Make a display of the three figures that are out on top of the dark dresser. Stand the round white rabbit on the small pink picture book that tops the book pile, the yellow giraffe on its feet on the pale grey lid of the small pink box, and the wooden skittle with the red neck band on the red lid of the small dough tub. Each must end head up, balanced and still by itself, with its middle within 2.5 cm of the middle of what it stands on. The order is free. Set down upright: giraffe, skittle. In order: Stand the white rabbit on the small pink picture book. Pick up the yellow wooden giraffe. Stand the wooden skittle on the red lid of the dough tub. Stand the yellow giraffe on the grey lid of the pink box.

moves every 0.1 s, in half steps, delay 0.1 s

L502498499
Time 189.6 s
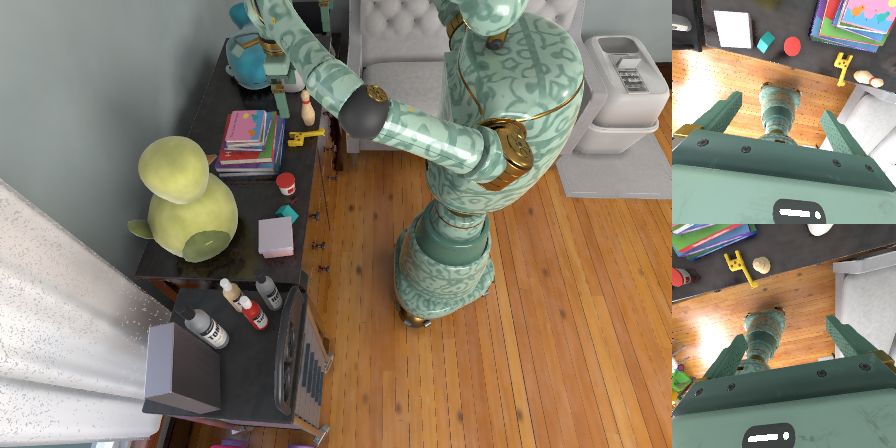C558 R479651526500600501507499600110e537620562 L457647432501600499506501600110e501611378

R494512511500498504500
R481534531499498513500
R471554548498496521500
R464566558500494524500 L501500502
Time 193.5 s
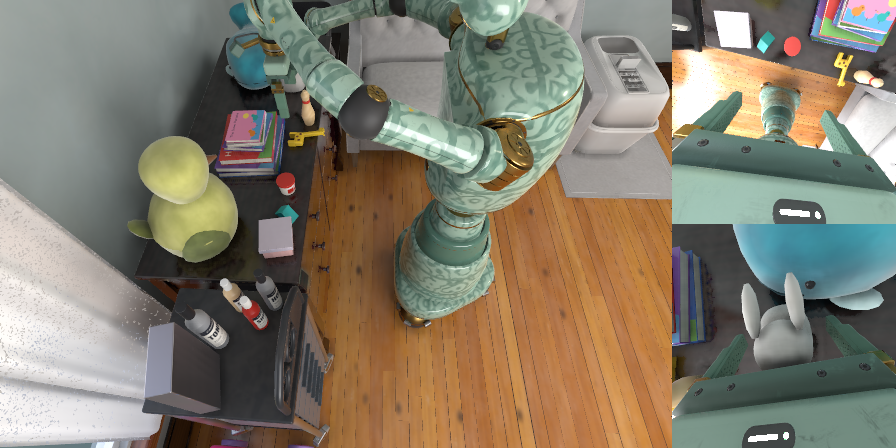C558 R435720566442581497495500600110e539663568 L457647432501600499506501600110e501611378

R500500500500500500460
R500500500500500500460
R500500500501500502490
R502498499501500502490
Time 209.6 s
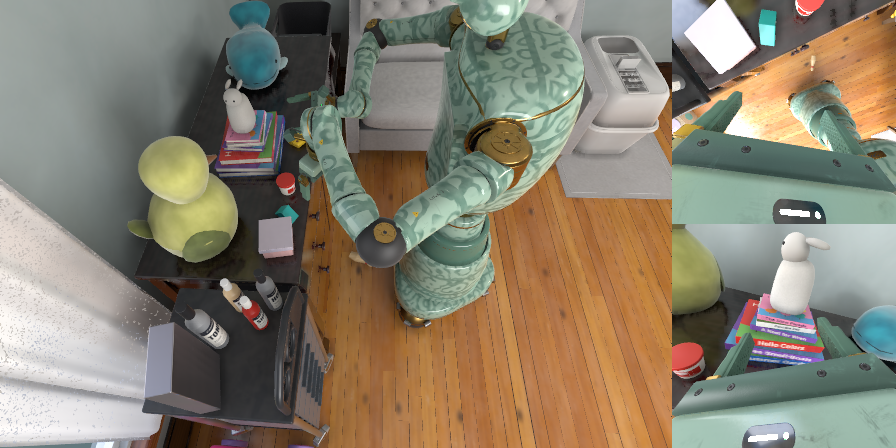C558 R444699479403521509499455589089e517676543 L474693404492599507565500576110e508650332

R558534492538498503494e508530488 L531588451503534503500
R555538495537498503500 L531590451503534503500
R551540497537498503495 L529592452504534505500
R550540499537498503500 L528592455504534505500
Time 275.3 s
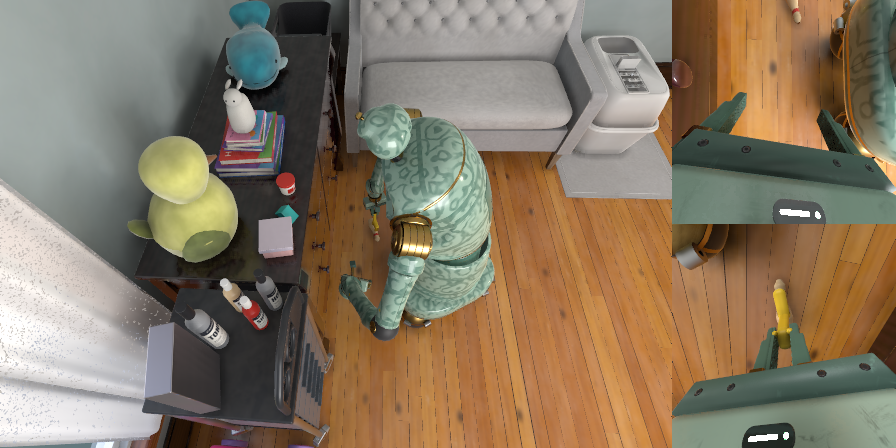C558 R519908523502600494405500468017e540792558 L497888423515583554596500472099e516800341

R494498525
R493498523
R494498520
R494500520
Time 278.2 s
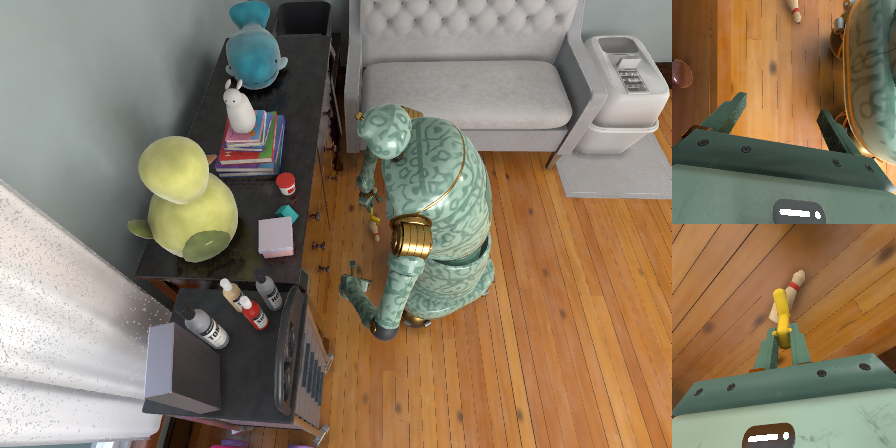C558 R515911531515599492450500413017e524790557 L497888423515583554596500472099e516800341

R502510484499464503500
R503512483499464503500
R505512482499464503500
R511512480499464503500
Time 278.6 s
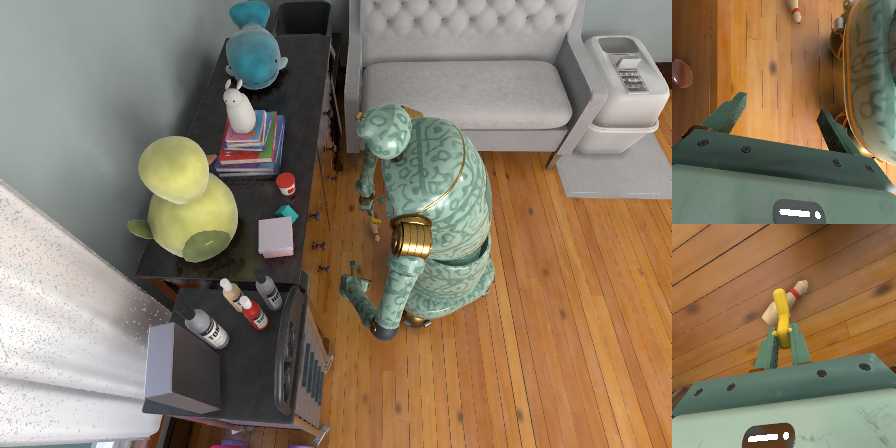C558 R515914528516599495476499403017e522793554 L497888423515583554596500472099e515800341

R512514477502464504500
R513514475502466504500
R515516474500466504500
R516516471501466506500
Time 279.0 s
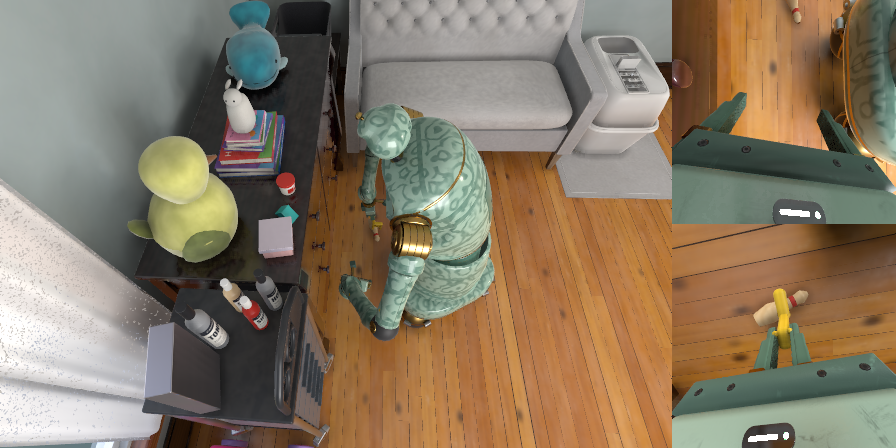C558 R517917523514599500503499400017e522796549 L497888423515583554596500472099e516800341

R514516472501470508500
R510510483500482504500
hold
hold
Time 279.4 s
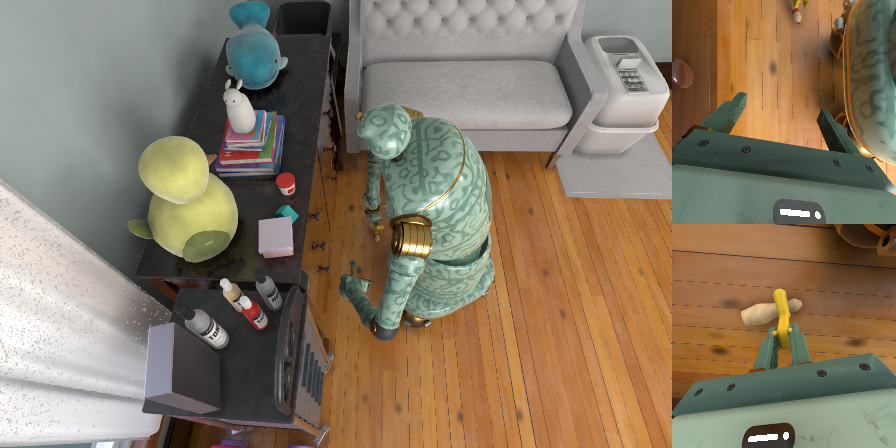C558 R520921518510599502524500403017e523800545 L497888423515583554596500472099e515800341

R500486500501518502500
R499474503501536502500
R499476507500554500500
R499484507500570500500
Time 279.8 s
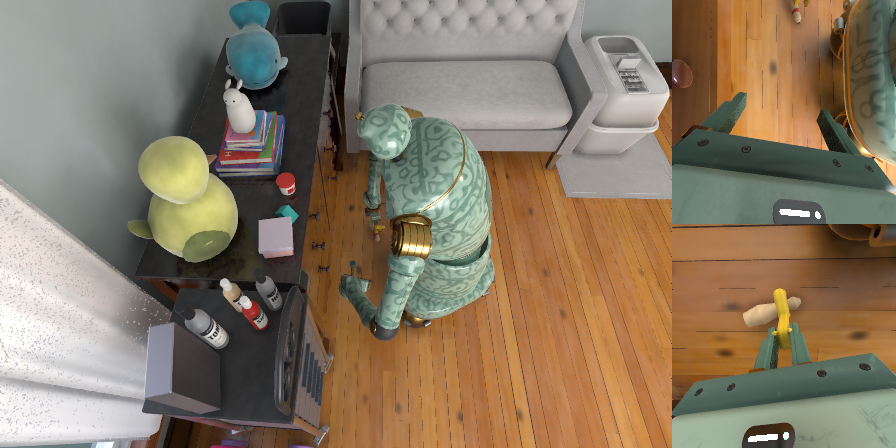C558 R520918518509600501511500401017e525798548 L497888423515583554596500472099e515800341

R499490507500584500500
R500494509500592500500
R501498508500598500500
R503500507500602500500
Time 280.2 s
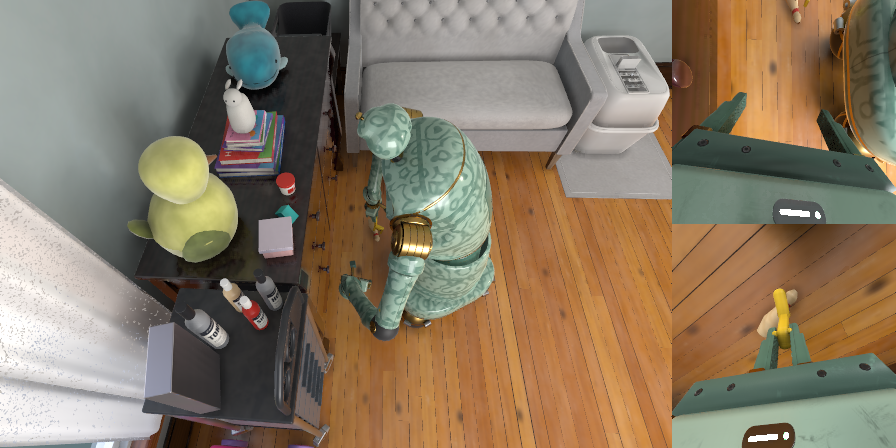C558 R520915519508600496452500412017e531797552 L497888423515583554596500472099e516800341

R504500505500602500500
R506500504500602500500
R507500501500602500500
R508500499500602500500
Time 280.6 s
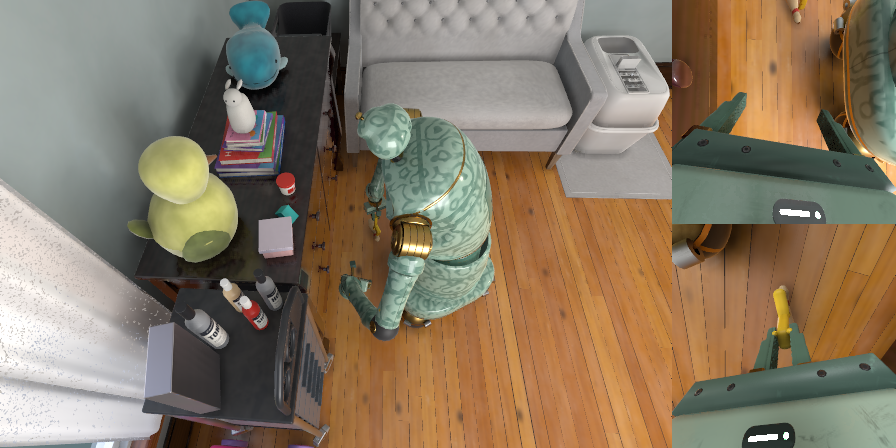C558 R521916521503600491404500472017e541797552 L497888423515583554596500472099e516800341

R506500495500600500500
R506502495500598500500
R506506493500596500500
R506510493500592500500
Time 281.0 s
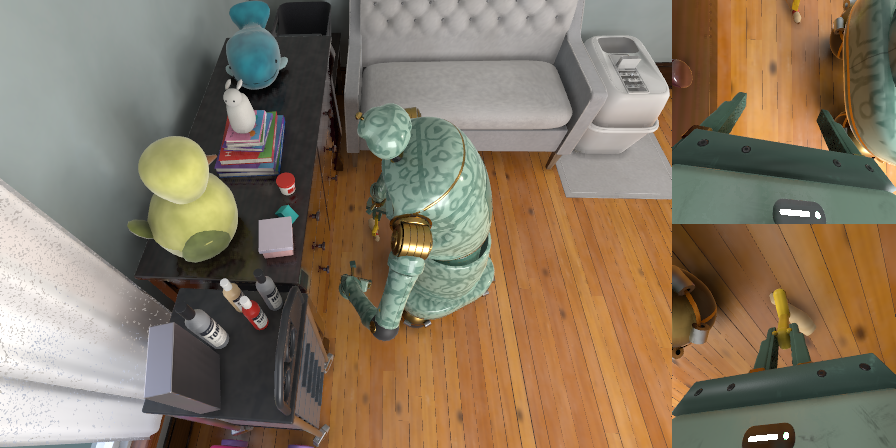C558 R522916520496600491411500546017e554799548 L497888423515583554596500472099e516800341

R503514492500586500500
R502518490500574500500
R501518493502556499500
R500514496500538500500
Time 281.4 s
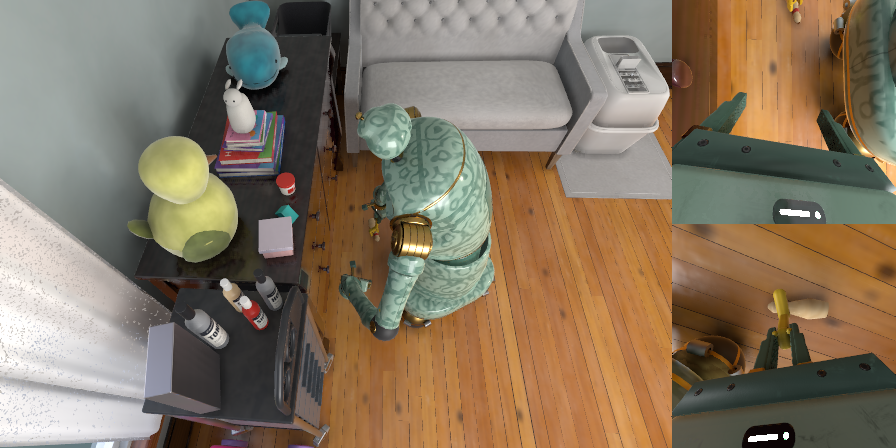C558 R523919518492600495457501590017e563804538 L497888423515583554596500472099e515800341

R500508496500520500500
hold
hold
hold
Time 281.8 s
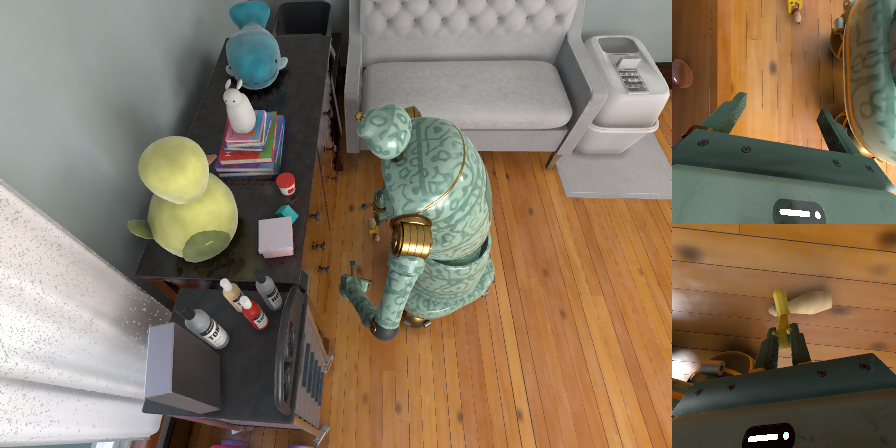C558 R523921517491600497474500597017e564805533 L497888423515583554596500472099e515800341

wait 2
R498498501
hold
R497500499
hold
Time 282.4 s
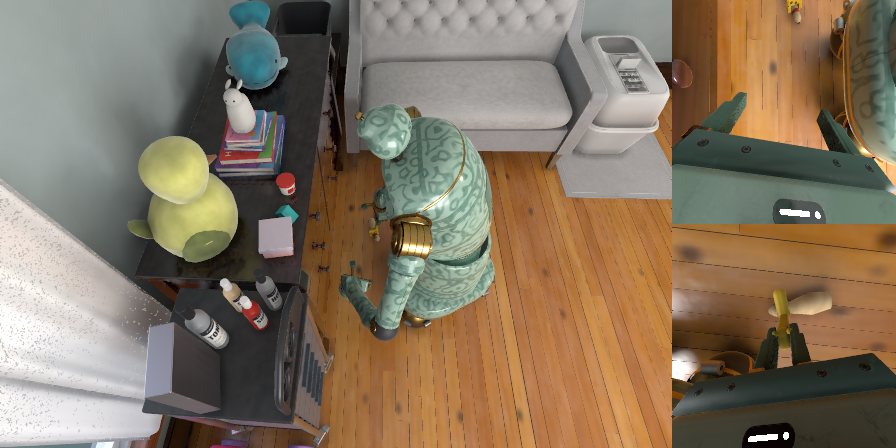C558 R523921517491600497474500597017e564805533 L497888423515583554596500472099e516800341

R500498500
hold
R503500501
R506500499
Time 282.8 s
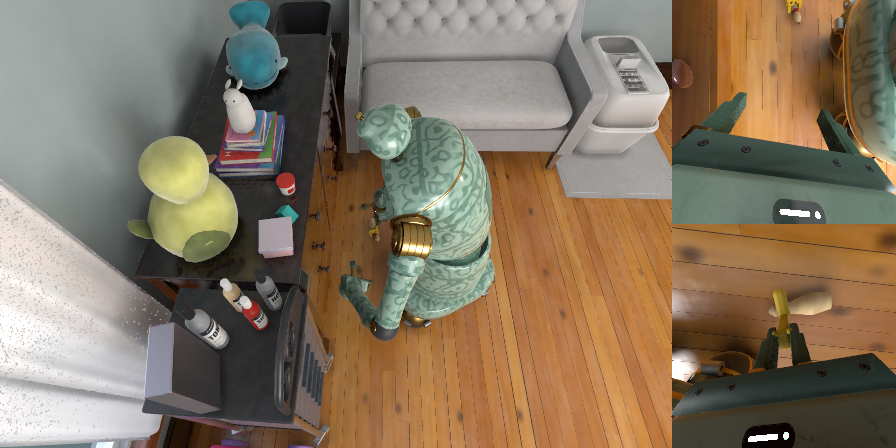C558 R523921517491600497474500597017e564805533 L497888423515583554596500472099e515800341

R511500500
R511500500500502500500
R509504500
R504506500
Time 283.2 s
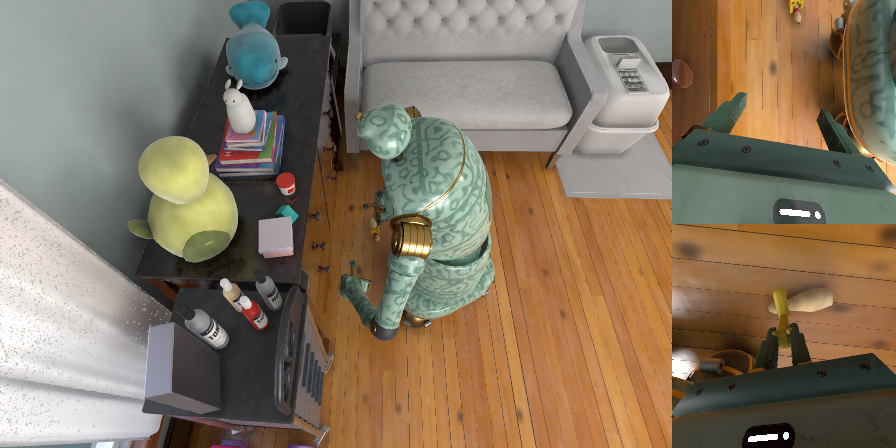C558 R525922517491600497475500597017e565805533 L497888423515583554596500472099e515800341

R503508501
R503510501
R502510499
R502510499
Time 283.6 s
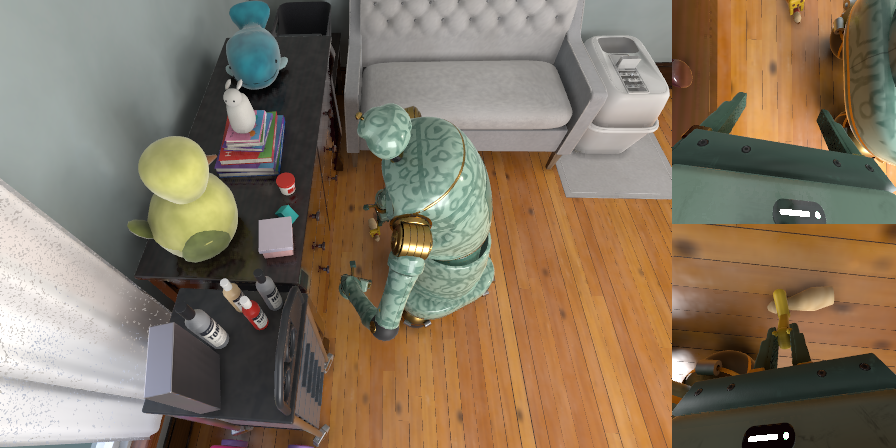C558 R525924517491600497475500597017e564806532 L497888423515583554596500472099e515800341

R503508501
R503508501
R502508499
R503508501
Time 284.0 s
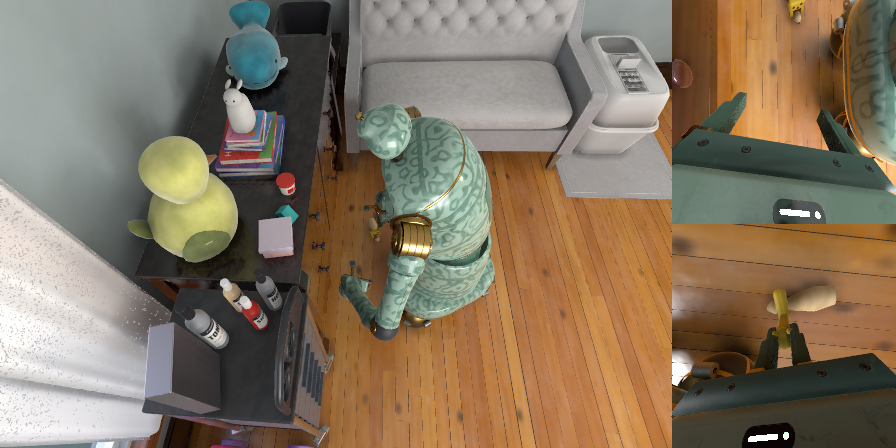C558 R526926517491600497475500597017e563807530 L497888423515583554596500472099e515800341

R501506502
R500504500
hold
R502502499
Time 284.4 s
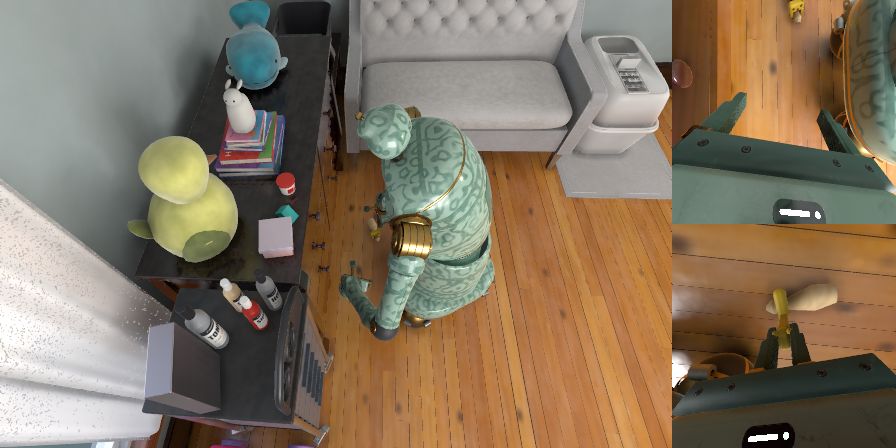C558 R526927517491600497475500597017e561808530 L497888423515583554596500472099e516800341

hold
R501502502
R501502502
R500500500
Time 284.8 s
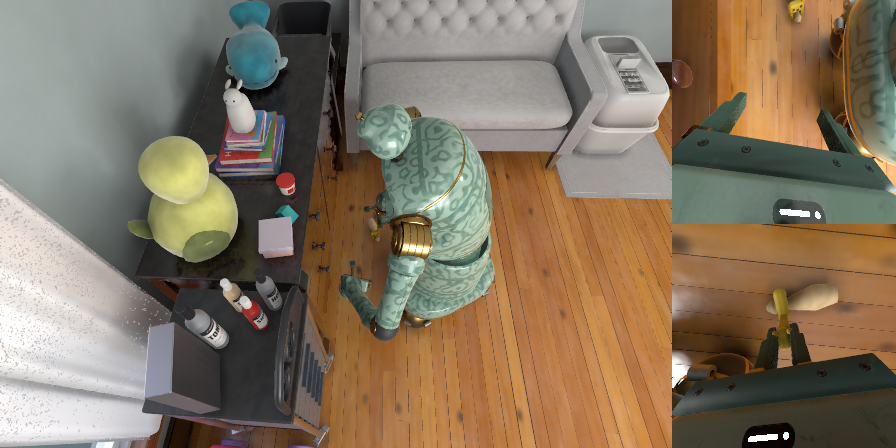C558 R526928517491600497475501597017e561808529 L497888423515583554596500472099e516800341

hold
hold
hold
hold
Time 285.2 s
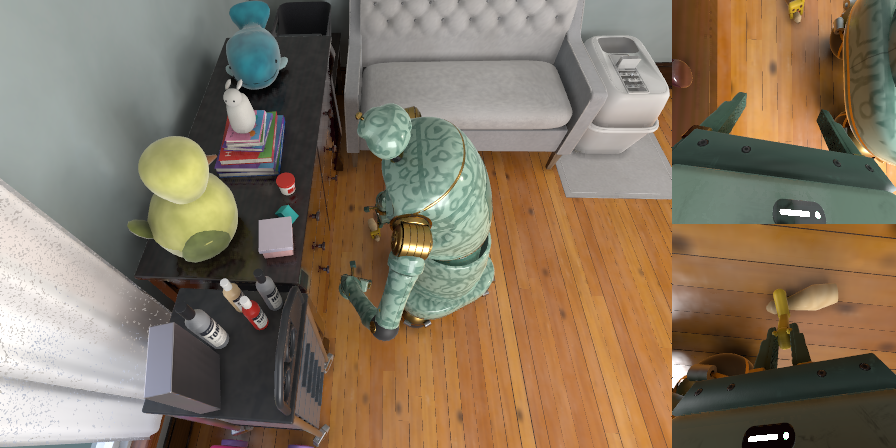C558 R526928517491600497475500597017e561808529 L497888423515583554596500472099e516800341

hold
R500498500502498499500
R499498498502494499500
R500498496
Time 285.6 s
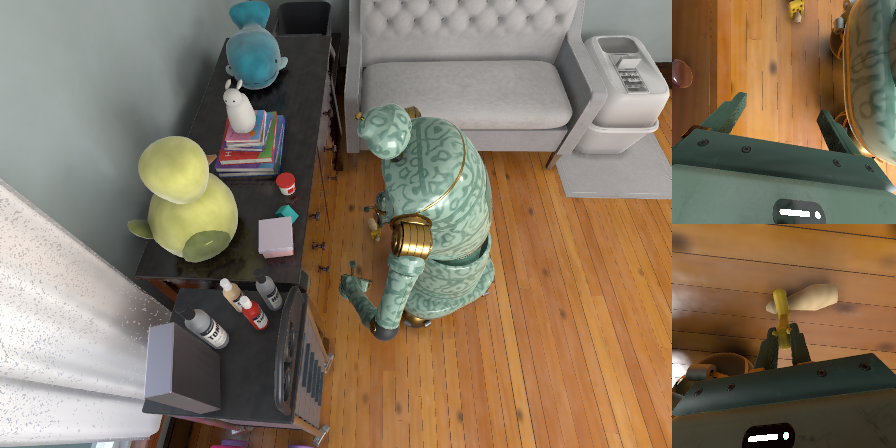C558 R526928517492600498473500596017e561808529 L497888423515583554596500472099e515800341

R501500493
R503500488503500501500
R505498487505500502500
R506498484
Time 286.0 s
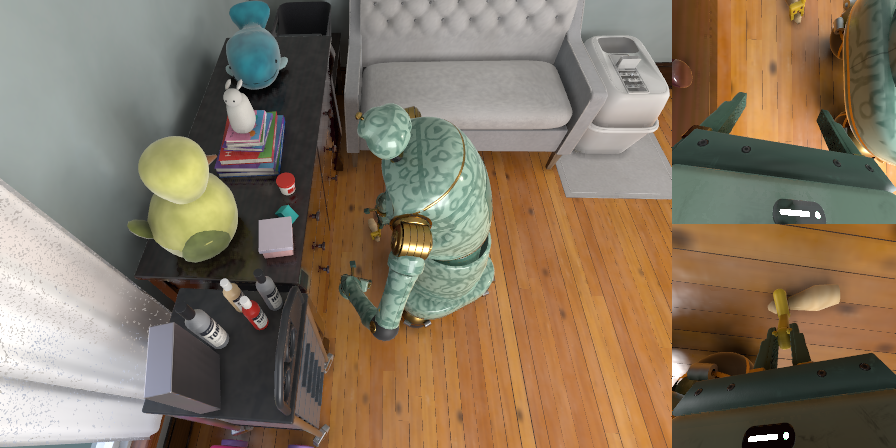C558 R526928515491600499472498596017e562808528 L497888423515583554596500472099e515800341

R504500485503500501500
R503500488503500501500
R504500489503500501500
R502500495
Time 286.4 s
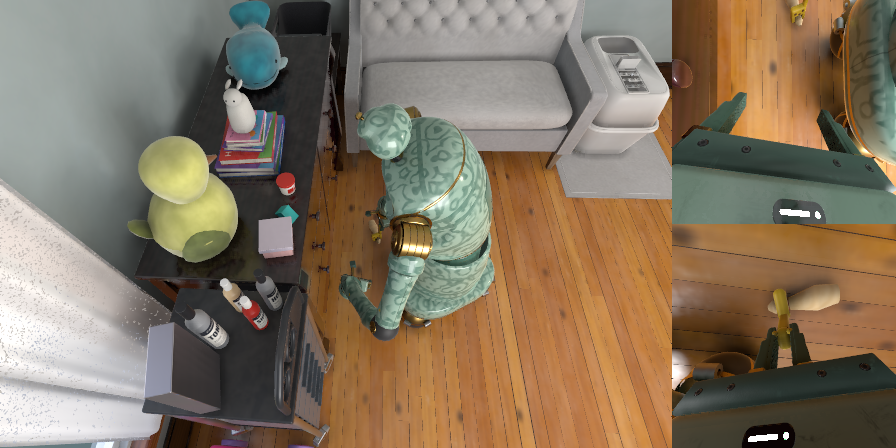C558 R527928513490600502472496596017e564809524 L497888423515583554596500472099e515800341

hold
hold
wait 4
R502500495
R501500493
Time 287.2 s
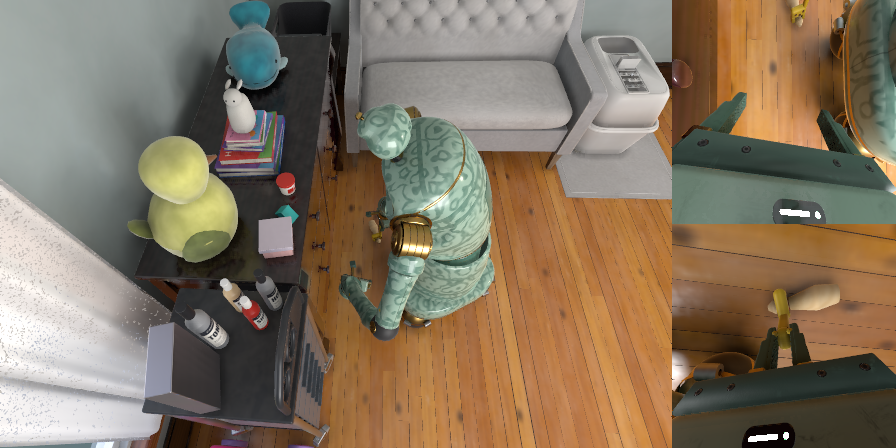C558 R528928512490599502472495596017e564809523 L497888423515583554596500472099e516800341

R503498492497500499500
R502496495495500498500
R500494496491500500500
R500492496488500499500
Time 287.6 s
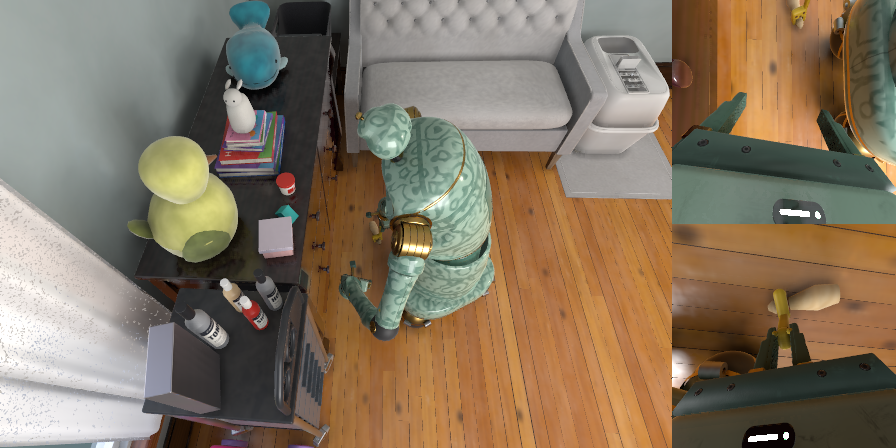C558 R528927511491600501472497596017e564809523 L497888423515583554596500472099e516800341

R502492495485500496500
R501490493482500495500
R501488493482500495500
R502490490480500496500
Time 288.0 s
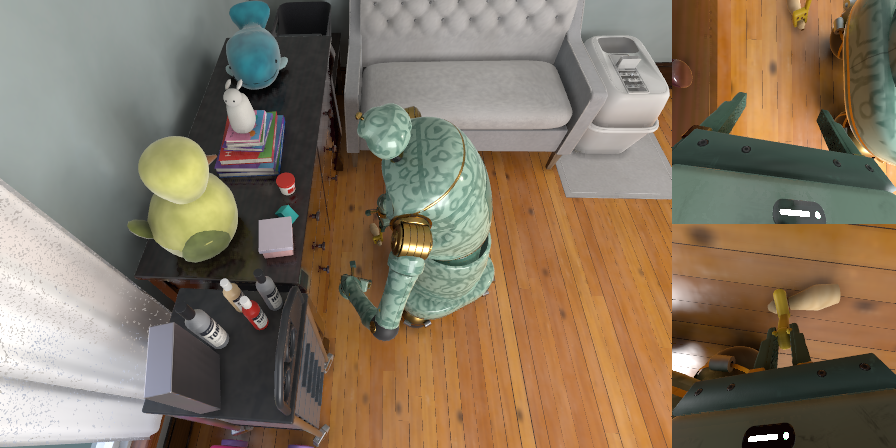C558 R528926510493599492472506596017e562807530 L497888423515583554596500472099e516800341

R503492488480498496500
R505492487482498495500
R503490488482500495500
R504488489482500495500
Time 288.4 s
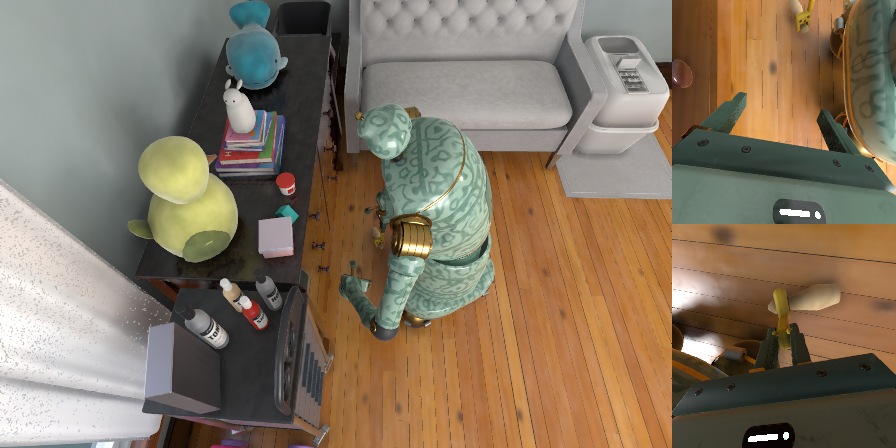C558 R529924507497597476472522594017e558806536 L497888423515583554596500472099e516800341

R504488494480500494500
R501488497478500495500
R499488503477500493500
R499486507477500493500
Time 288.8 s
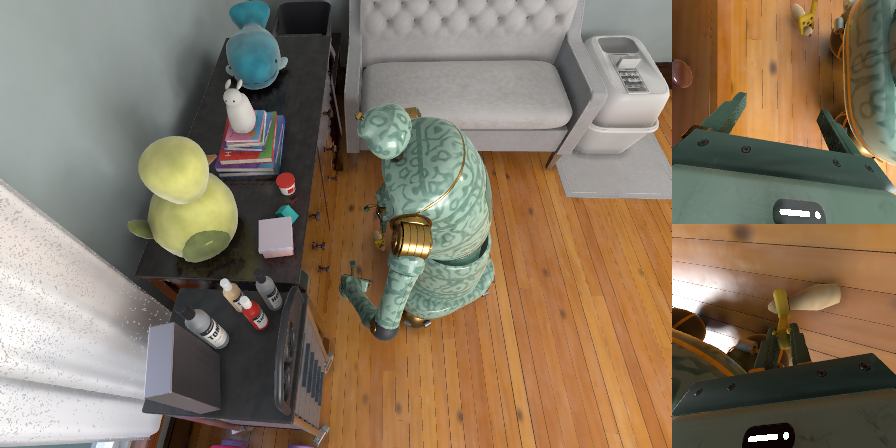C558 R530922505502592462474537589017e553804541 L497888423515583554596500472099e516800341

R496484506480500496500
R498482505486500498500
R497480508490500498500
R496480511490502498500
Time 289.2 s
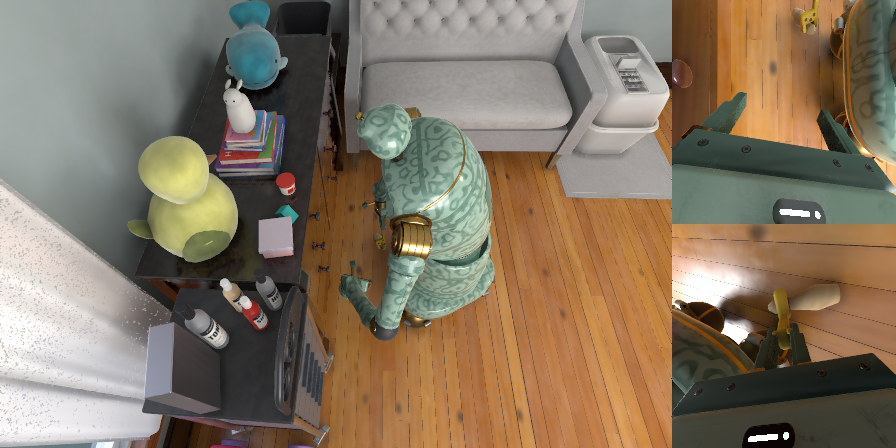C558 R529919506506586449475551583017e552804542 L497888423515583554596500472099e516800341

R497482512489502496500
R496484515490500498500
R496484515491500500500
R496486515493500499500
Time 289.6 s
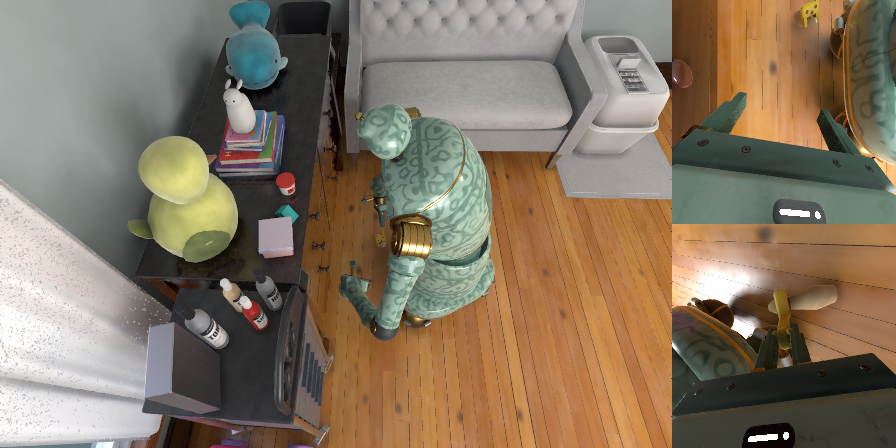C558 R528915509507582443477557579017e552803544 L497888423515583554596500472099e516800341

R498488514495500498500
R497490512495500498500
R496494511
R497496508497500499500
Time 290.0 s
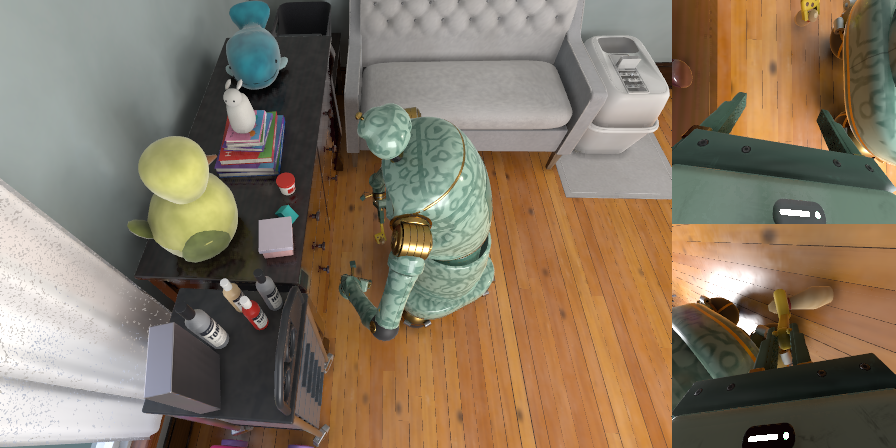C558 R528912512508579439478561576017e551802545 L497888423515583554596500472099e515800341

hold
hold
hold
R499498503
R498496505497500499500
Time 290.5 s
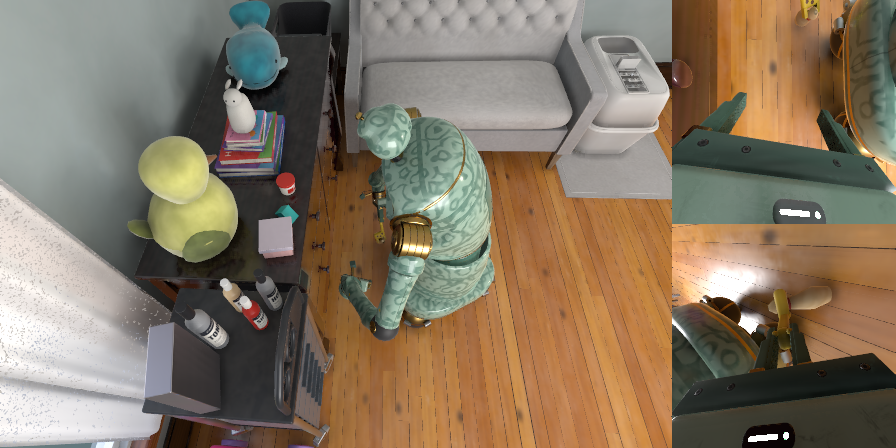C558 R527912513508578438478562575017e551802545 L497888423515583554596500472099e516800341

R497496508496500500500
R498494510496500500500
R499494512496500500500
R497496512496500500500
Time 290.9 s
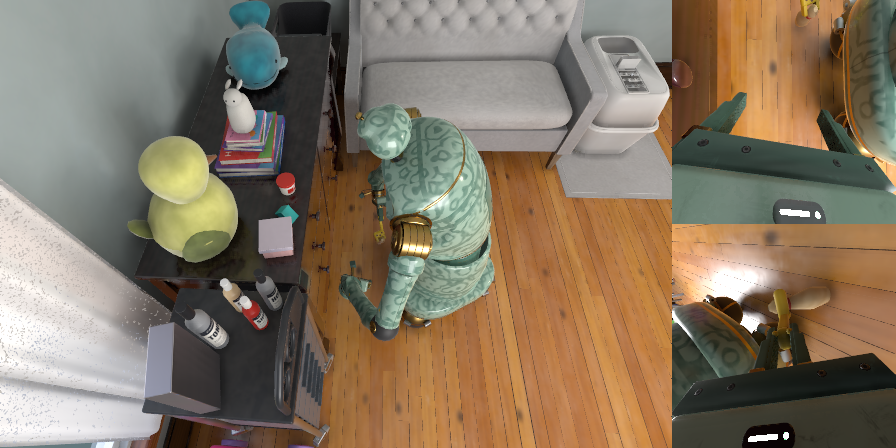C558 R527911515509577436479564574017e550802545 L497888423515583554596500472099e515800341

R496496511495500498500
R498496510
R498496510
R497496512
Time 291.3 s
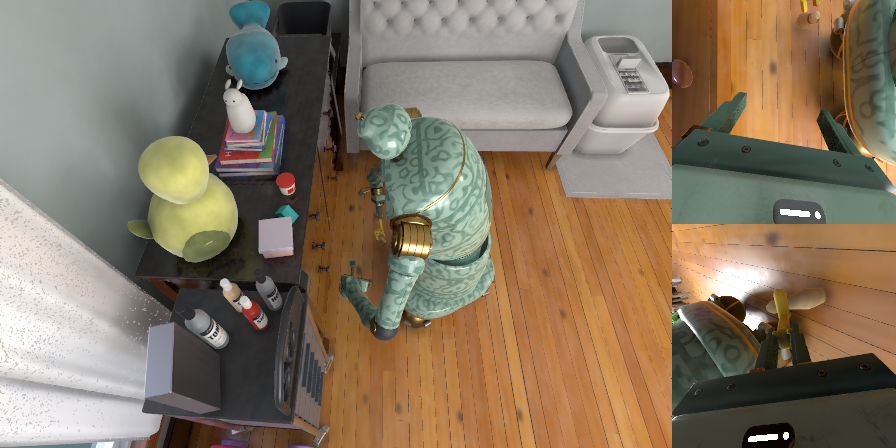C558 R526910517509574434479567572017e548802545 L497888423515583554596500472099e516800341

R497496512
R499496512
R496496511498500501500
R496496511
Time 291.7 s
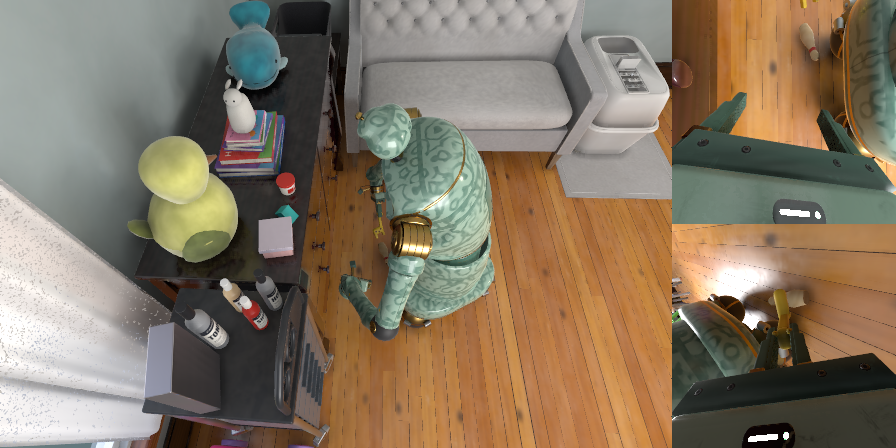C558 R526909520509574434479566572017e547802546 L497888423515583554596500472099e516800341

R498496510
R498498510
R499498507
R499498503
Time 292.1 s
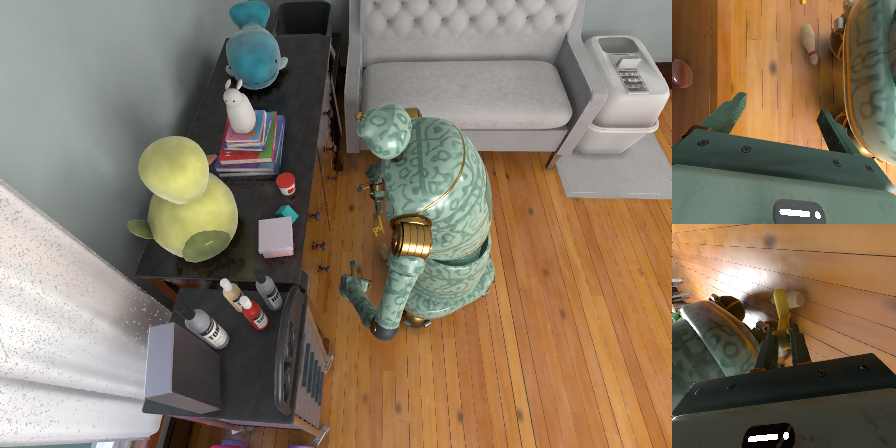C558 R525909522509574433479567571017e546802546 L497888423515583554596500472099e516800341

R499498503
hold
hold
hold
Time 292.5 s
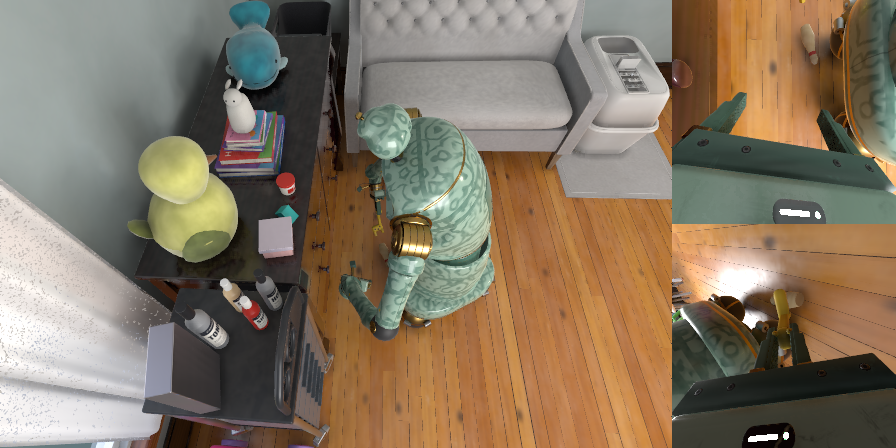C558 R524909523509574433479567571017e546802546 L497888423515583554596500472099e516800341

R507498482505504498500
R512498459512508497500
R517498449513510499500
R518498446513510499500e525484517
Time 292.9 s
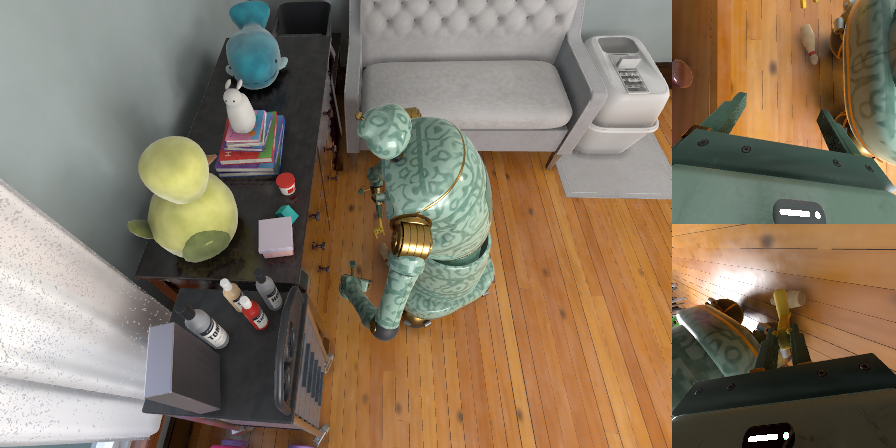C558 R526909518509577437482564575017e550800548 L497888423515583554596500472099e515800341

R518498446516510497500
R516498447518508496500
R514502448519504498500
R512508453520502500500
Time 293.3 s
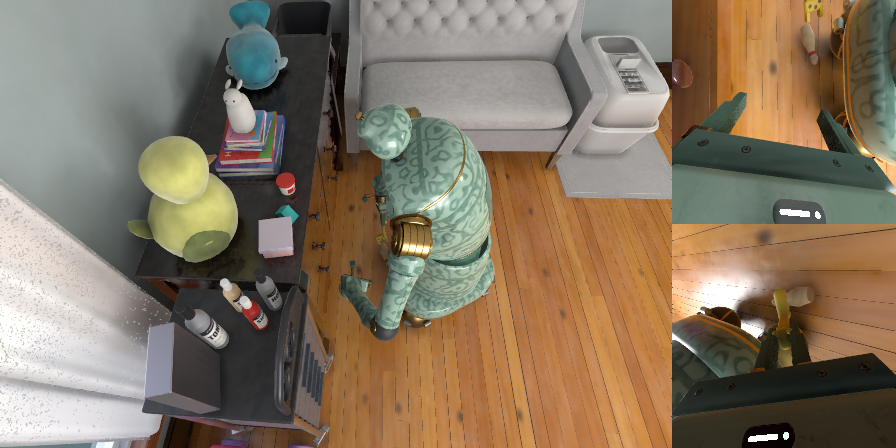C558 R530909505506585448489552584017e554797551 L497888423515583554596500472099e516800341

R509520461521498502500
R506532469522494505500
R503536477520494506500
R503532483516496506500
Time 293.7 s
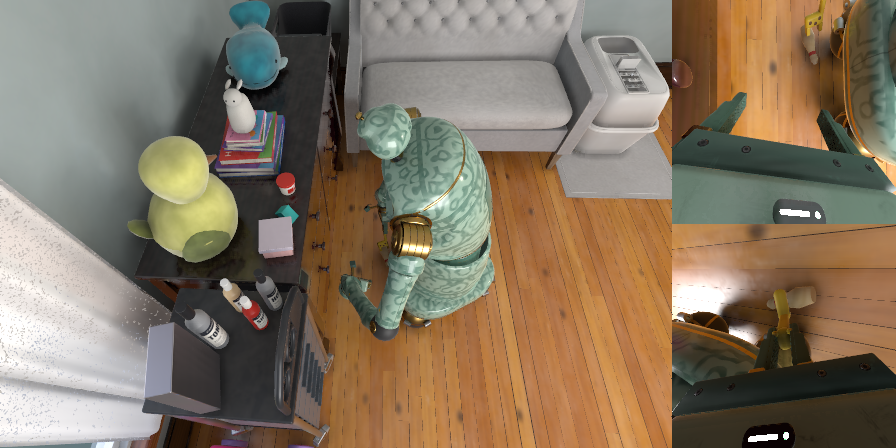C558 R532915497505592462486538591017e553800547 L497888423515583554596500472099e515800342

R505520491510498502500
R501506497
hold
hold
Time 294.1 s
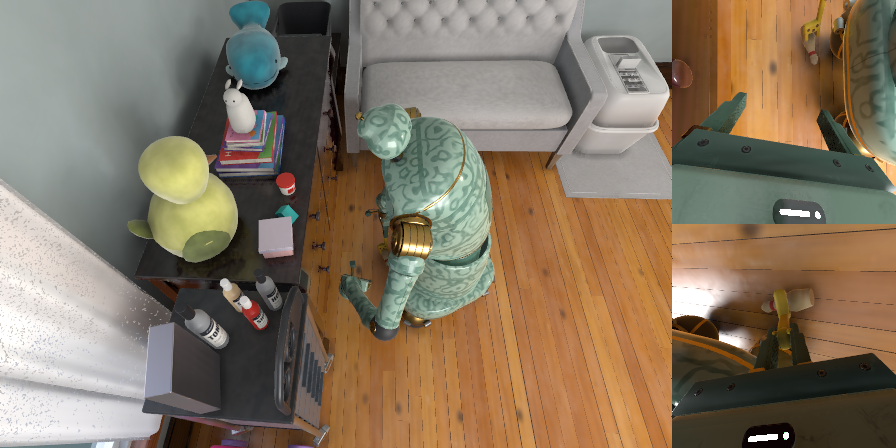C558 R532918495503595468484533593017e555804541 L497888423515583554596500472099e515800342

R502500499
R504504498
R503508497
R501508497
R502508499
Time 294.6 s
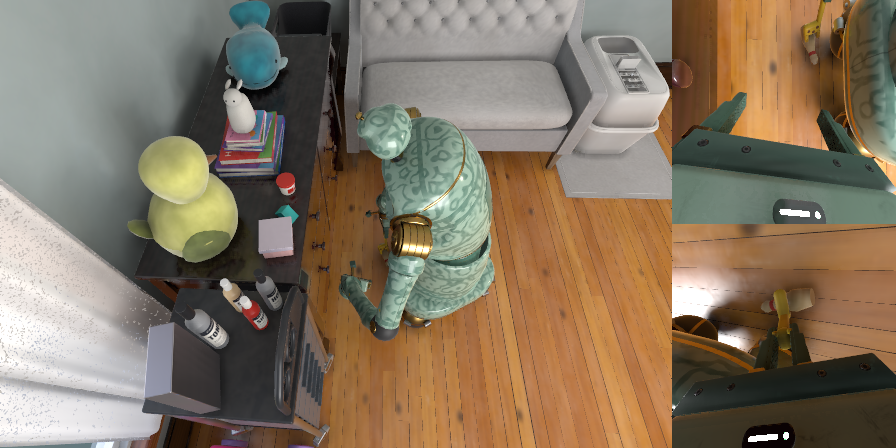C558 R532919495504595468484533593017e555804540 L497888423515583554596500472099e516800341

R500506500
R500504500
R500502500
R500502500
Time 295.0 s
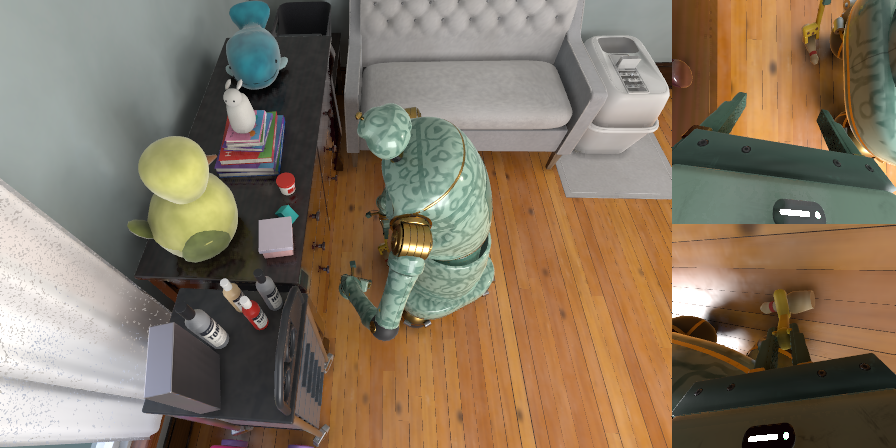C558 R533921495504594467484533593017e554805539 L497888423515583554596500472099e516800341

R500502500
R500504500
R500500500
hold
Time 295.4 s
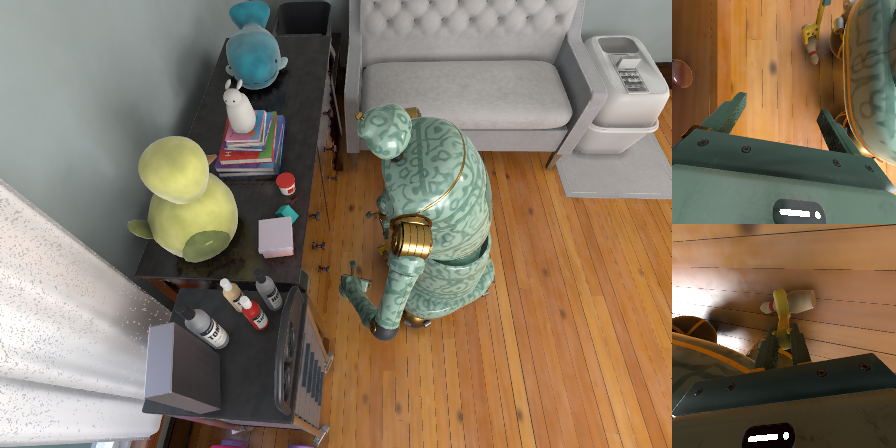C558 R533921495504594467484533593017e554805538 L497888423515583554596500472099e516800342

hold
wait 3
R500498504
R500498509501498502500
R498498514503498503500
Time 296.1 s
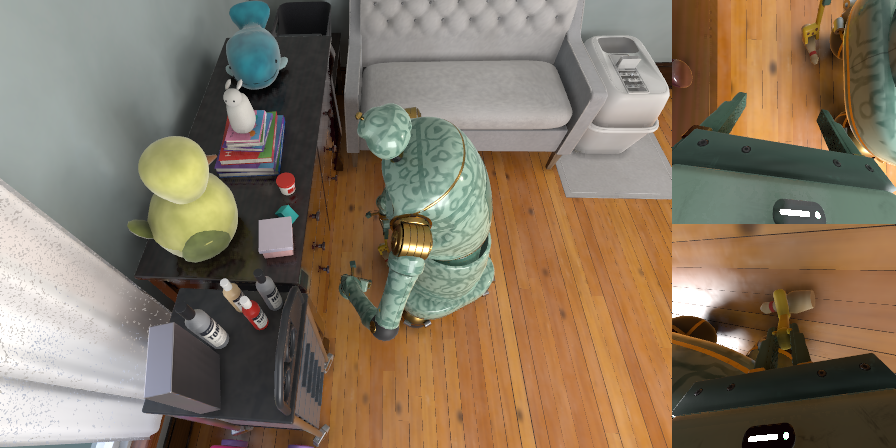C558 R532921495504594467484533593017e554805539 L497888423515583554596500472099e516800341

R496500520505500502500
R494500527508498503500
R494502531509498505500
R493502538511498506500
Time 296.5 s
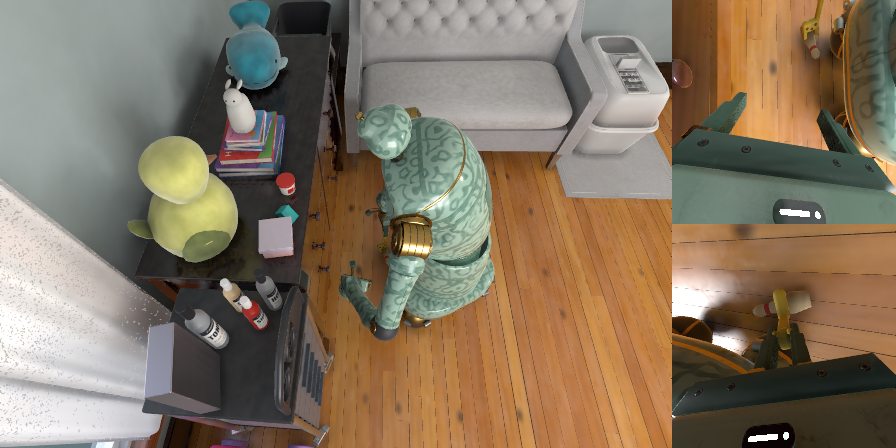C558 R532920499502595470482530594017e554804540 L497888423515583554596500472099e516800341

R491500543511498506500
R491502543511498506500
R493502543511498506500
R492502545513498505500
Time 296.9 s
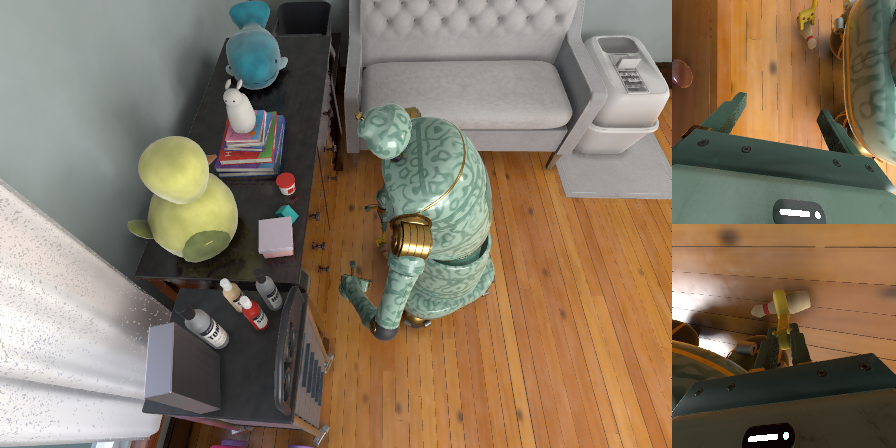C558 R530920507499597475480524595017e556803543 L497888423515583554596500472099e516800342

R492502541513498505500
R492502536511498504500
R494502531509498505500
R497504523508500503500
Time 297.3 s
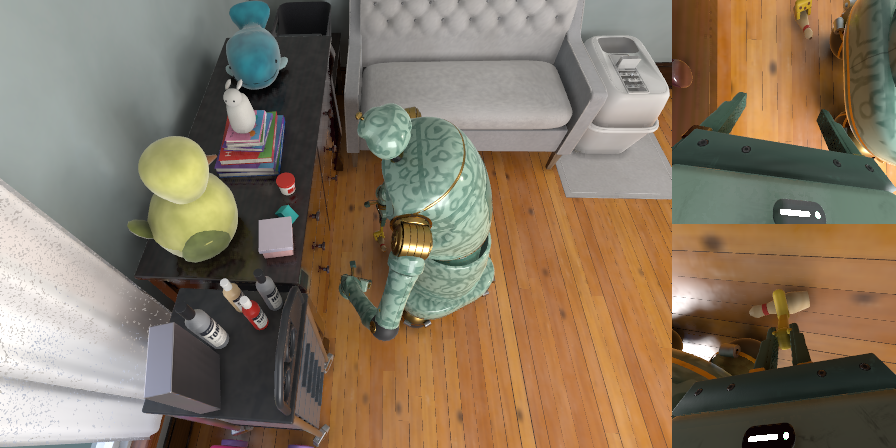C558 R529920515496598482478517596017e557801545 L497888423515583554596500472099e516800342

R498504516
R498504510504500500500
hold
R498504505
